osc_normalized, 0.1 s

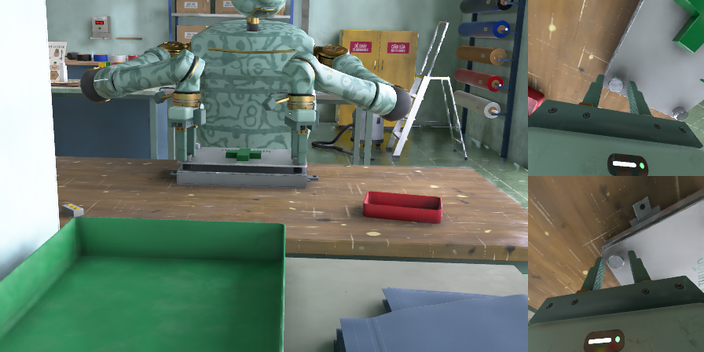R 507 -135 74, -1 -1 -100, -97 25 1, 42. L 506 141 75, 0 0 -100, -96 -26 0, 42. Base. Camera 1954 113 377, -97 -4 -24, -4 100 2

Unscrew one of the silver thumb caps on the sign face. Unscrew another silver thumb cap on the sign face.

[0.000, 0.000, 0.000, 0.000, 0.000, 0.000, 0.23, 0.000, 0.000, 0.000, 0.000, 0.000, 0.000, 0.24, 0.000, 0.000, 0.000]
